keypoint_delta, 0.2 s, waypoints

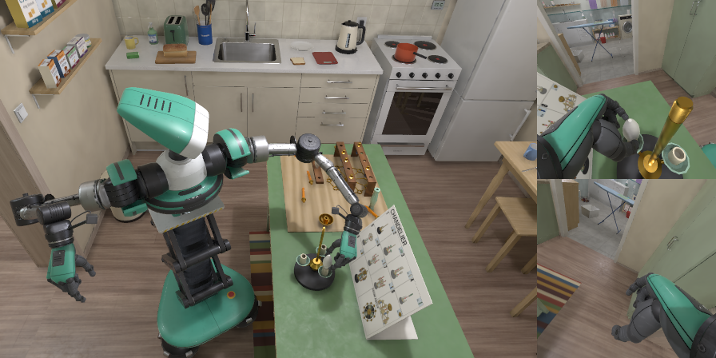R -471 899 518, 25 97 1, 2 1 -100, 42, tips 15 8 124, 15 86 125, 6 44 75, -10 40 66, -21 39 59. L 271 1118 764, -50 86 -5, -11 -1 99, 26, tips 15 -18 124, 15 -76 125, 6 -43 74, -10 -40 66, -21 -39 60. Base. Camera 1278, 3 68 73, 100 -4 0

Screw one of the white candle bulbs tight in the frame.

R499501500500499504502499495t500500500m500500500r500500500l500500500 L496501504498499493503499493t500500500i500500500m499500500r500500500l500500500 B500500500
